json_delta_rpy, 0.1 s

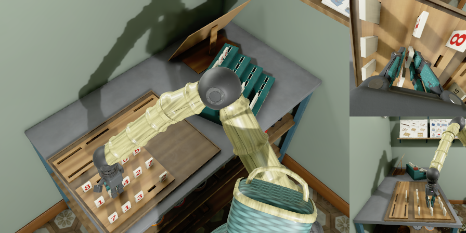R 613 168 47, 0 1 -100, 98 19 0, 22. Base. Camera -47 294 1337, 52 -31 -80, -52 -85 0

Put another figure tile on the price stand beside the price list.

{"arm": {"grip": 0.00}}
